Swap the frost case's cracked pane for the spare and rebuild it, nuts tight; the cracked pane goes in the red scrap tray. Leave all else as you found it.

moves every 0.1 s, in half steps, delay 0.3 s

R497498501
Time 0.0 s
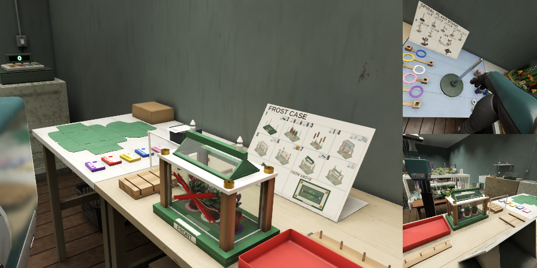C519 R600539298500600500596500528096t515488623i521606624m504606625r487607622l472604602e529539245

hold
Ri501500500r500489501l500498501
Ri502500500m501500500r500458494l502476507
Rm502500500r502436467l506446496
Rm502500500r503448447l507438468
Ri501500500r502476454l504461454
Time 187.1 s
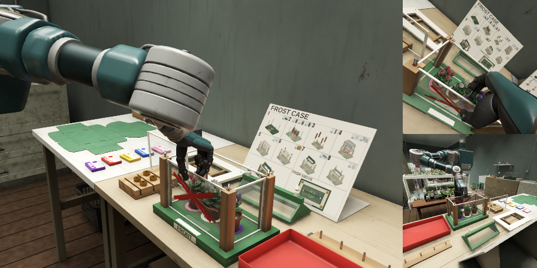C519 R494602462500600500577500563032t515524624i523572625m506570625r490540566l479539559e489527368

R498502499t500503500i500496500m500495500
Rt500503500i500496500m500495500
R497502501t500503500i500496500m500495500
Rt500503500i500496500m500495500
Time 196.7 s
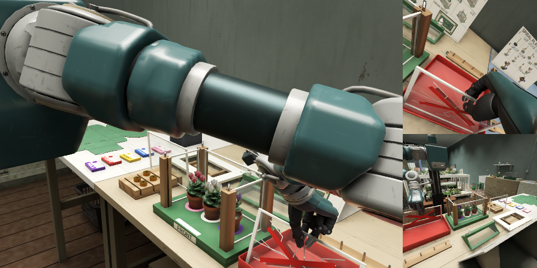C519 R553612405496600496582505557000t515540624i524553626m507555625r490543556l478542551e543532315

Rt500497500i500502500m500502500
Rt500496500i500504500m500504500
R497500501t500497500
Rt501499500i500502500
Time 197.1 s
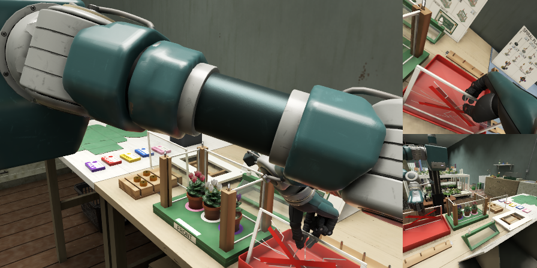C519 R553613405496600496582506557004t515537624i524555626m507556625r490543556l478542551e543532315

hold
Ri500502500r500499502l500499501
R503502505499500502500t500499500i500503500m500501500r500497503l501498503
R508506509497500503500t500497501i499504500m500503501r500497505l501497504
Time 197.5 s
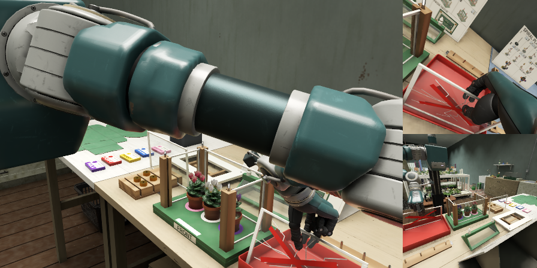C519 R553613405496600496582506557010t515534624i524558625m507560625r490543556l478542551e543532315

R513510513497500503500t500496501i499504500m500503501r500499506l501499505
R516514516497500503500m499504500r500500505
R516516516496500505500t500496500i500503500m499504500r500500504l500499503
R516516514496500505500t500498500i500501500l500500502
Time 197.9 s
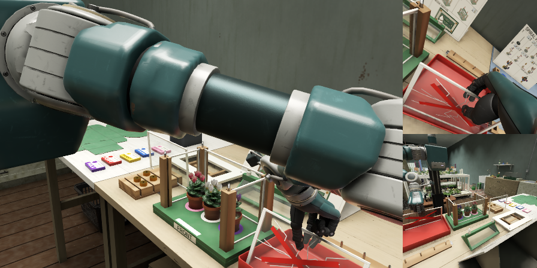C519 R554614406494600495582508557015t515533624i524562625m507562625r490540560l479539554e544533317

R515518513496500505500t500496500i500504500m500504500r500500502l500500502
R515520513494500504500t500498500i500502500m500501500
R512522515t500495500i500505500m500502500
R511522512497500503500t500498500i500503500m501500500
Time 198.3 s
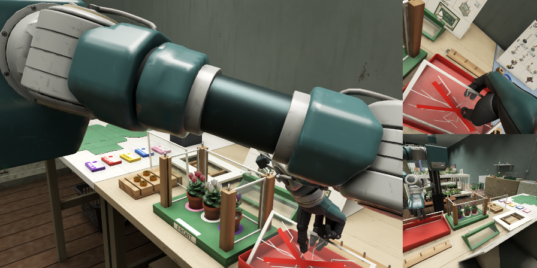C519 R558617409491599493581512557022t515529625i524565626m506567625r490540565l479539558e545534321

R509522509496500505500t500495500i500506500m500504500
R511524510496500505500t500498500i500502500m500501500
R509526511496500505500t500495500i500505499m500505500
R508526509496500505500t500498500i500502499m500501500e504504527
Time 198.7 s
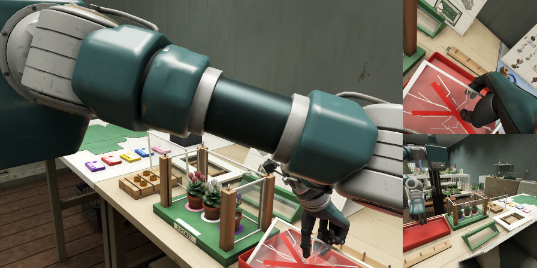C519 R561623412487598489581517556030t515525625i524571626m506569625r490540566l479539559e546536327

R506526508497500503500t500495500i500505499m500505500
R506526508497500503500t500498500i500502500m500502500
R503528505496500505500t500494500i500505500m500505500
R503528505496500505500t500497500i500502500m500502500
